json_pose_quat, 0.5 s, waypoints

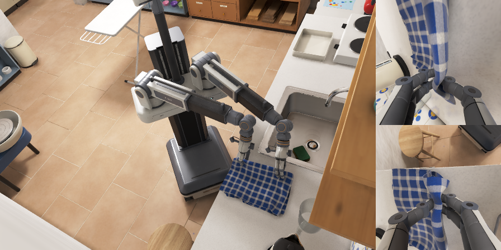R 595 166 969, 25 -23 -94, -66 67 -34, 0, tips 0 -14 144, 12 3 145, -12 4 146. L 734 306 970, 60 -32 -73, -46 61 -65, 0, tips 0 6 145, 12 -7 145, -12 -6 147. Camera 1329 -107 2336, -62 4 -78, 28 94 -17
{"right": {"position": [0.595, 0.166, 0.969], "rotation": [0.075, -0.377, 0.910, -0.157], "gripper": 0.000, "thumb": [0.000, -0.014, 0.144], "index": [0.012, 0.003, 0.145], "middle": [-0.012, 0.004, 0.146]}, "left": {"position": [0.734, 0.306, 0.970], "rotation": [0.236, -0.339, 0.867, -0.280], "gripper": 0.000, "thumb": [0.000, 0.006, 0.145], "index": [0.012, -0.007, 0.145], "middle": [-0.012, -0.006, 0.147]}}

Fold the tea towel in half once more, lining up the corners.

{"right": {"position": [0.596, 0.203, 0.951], "rotation": [0.068, -0.378, 0.913, -0.136], "thumb": [0.000, 0.013, 0.129], "index": [0.012, -0.017, 0.134], "middle": [-0.012, -0.018, 0.134]}, "left": {"position": [0.735, 0.344, 0.952], "rotation": [0.233, -0.336, 0.867, -0.284], "thumb": [0.000, -0.023, 0.126], "index": [0.012, 0.014, 0.134], "middle": [-0.012, 0.018, 0.133]}}
